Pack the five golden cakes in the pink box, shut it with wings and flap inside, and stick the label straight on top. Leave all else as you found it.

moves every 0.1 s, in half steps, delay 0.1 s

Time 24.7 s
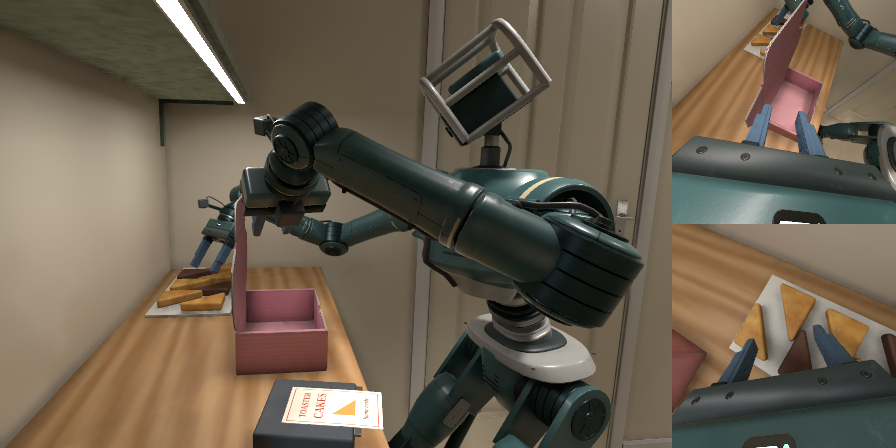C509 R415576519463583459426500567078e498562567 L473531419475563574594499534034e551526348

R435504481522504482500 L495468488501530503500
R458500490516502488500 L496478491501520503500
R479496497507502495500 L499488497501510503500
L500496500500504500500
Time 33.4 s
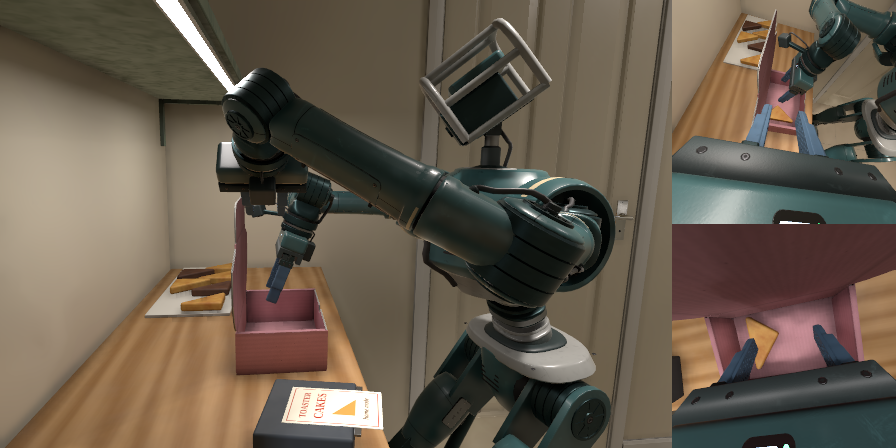C509 R467571462464593494485500599078e480532538 L472524416491562578599500511034e543523353

R487496612501498498500
R487496612501496498500
R485494611501496498500e553492608
R486494609501496498500
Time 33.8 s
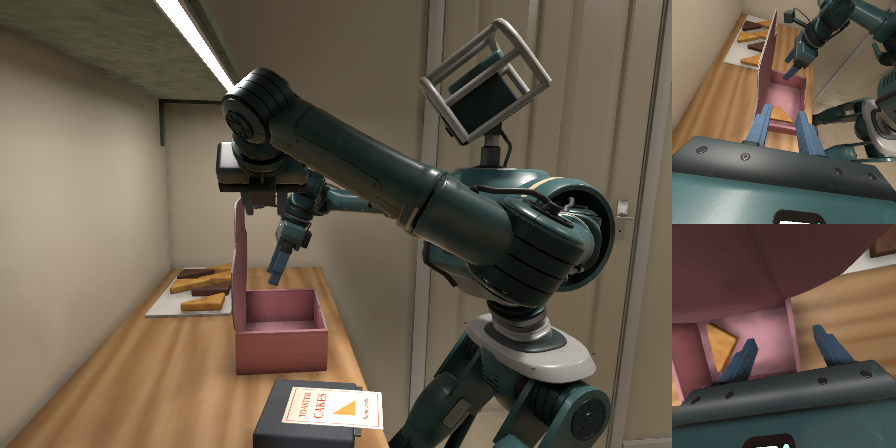C509 R464569486465594494483500598078e487533562 L472524416491562578599500511034e543523353

R485494611
R485496611500498500500
R483496610500496500500
R480498608
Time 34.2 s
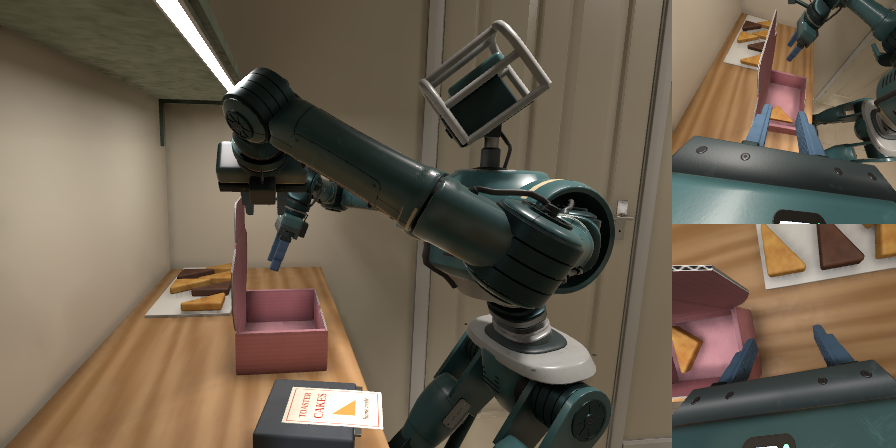C509 R462568509466594493480500598078e502532583 L472524416491562578599500511034e543523354

R471502608501498498500e576490557
R465504607501496498500
R458506603501488498500
R454510598502478497500
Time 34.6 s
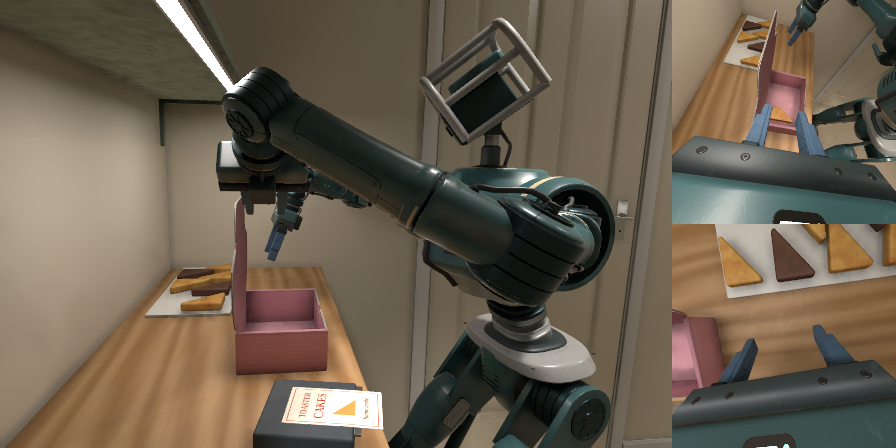C509 R457568529466594492478500598078e518531595 L472524416491562578599500511034e543523353

R446512591504472498500
R441516588504470498500
R436520585502470497500
R430522582502468497500
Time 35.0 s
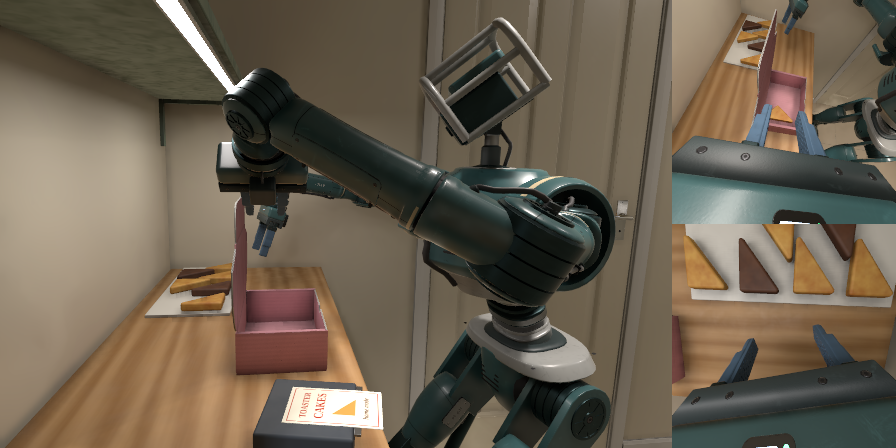C509 R445571552471595488460499592078e524531598 L472524416491562578599500511034e543523353

R427522580504468498500
R426522578504470498500
R428522574504470498500
R432520567504472498500
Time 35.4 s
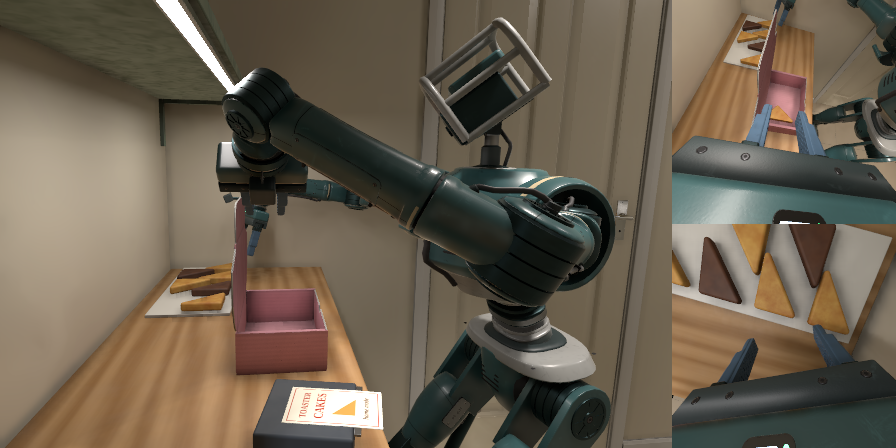C509 R431576570477596483441500581078e516533594 L472524416491562578599500511034e543523353

R448516551503478499500
R465510533503486499500
R481504517
R493500505
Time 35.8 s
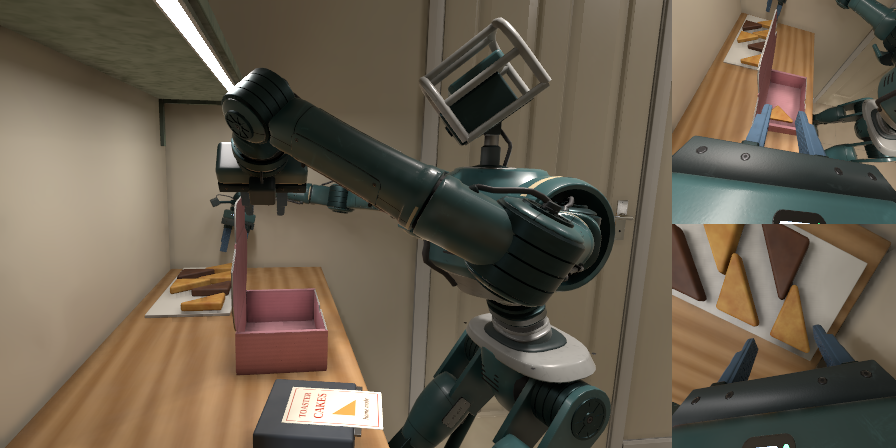C509 R421579581482596481429500571078e504534584 L472524416491562578599500511034e543523353

hold
hold
R501512498
R499522497
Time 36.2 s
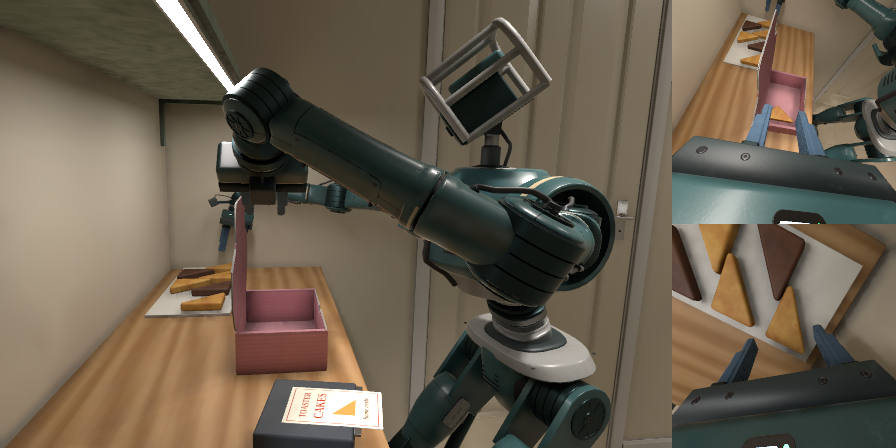C509 R419579583482597482428500570078e503534583 L472524416491562578599500511034e543523353

R500530496
R498534495
R498534495
R497530494
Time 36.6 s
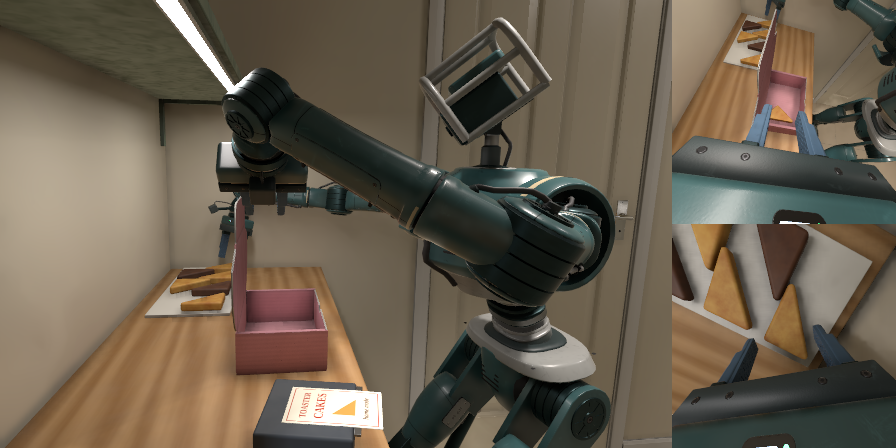C509 R419585582482597482428500570078e504536584 L472524416491562578599500511034e543523353

R496526495
R498522496
R498512499
hold
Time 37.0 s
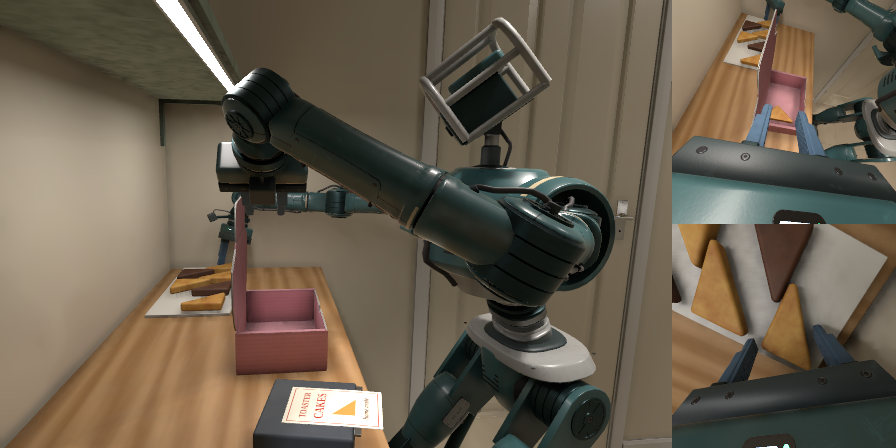C509 R419591581482597482428500570078e503538583 L472524416491562578599500511034e543523353

R500500500
R500500500500500500497
hold
R500500500500502500497
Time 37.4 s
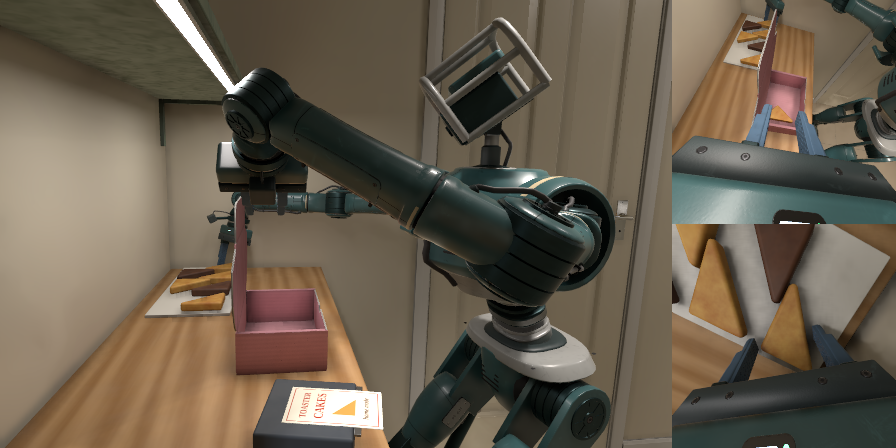C509 R419591581482597482428500570075e503538583 L472524416491562578599500511034e543523353

hold
R500500500500500500497
hold
R500500500500500500497
